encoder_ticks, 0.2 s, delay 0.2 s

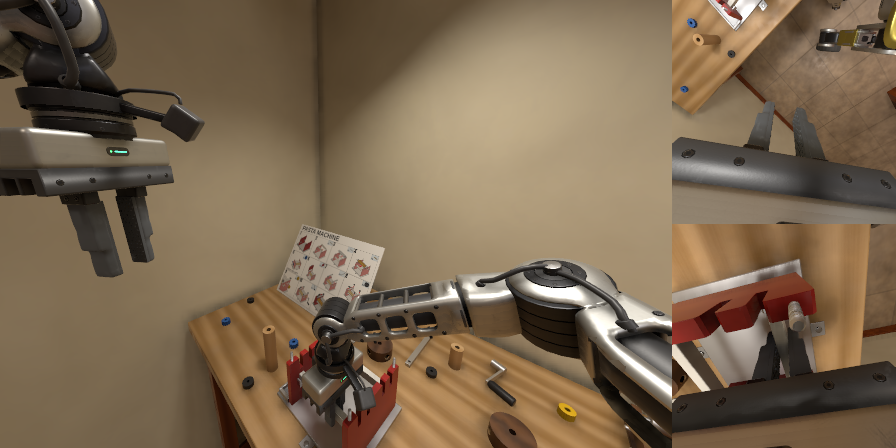R joints 95 10 -113 84 -83 68 28, 452 -8 902, 1 1 -100, -69 72 0, 11. L joints 142 46 -103 97 -51 109 -46, 359 215 1269, 1 0 -100, -98 18 -1, 24. Torso joints 443. Base. Head -2 15. Camera 133 -3 1365, 96 -3 -26, -3 -100 0
3123,2166,765,3003,1102,2825,2362,11,3664,2571,873,3156,1469,3292,1523,24,443,0,0,2048,2030,2222

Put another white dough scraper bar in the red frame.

3124,2167,765,3005,1102,2824,2363,0,3664,2571,873,3156,1469,3292,1523,24,443,0,0,2048,2030,2222
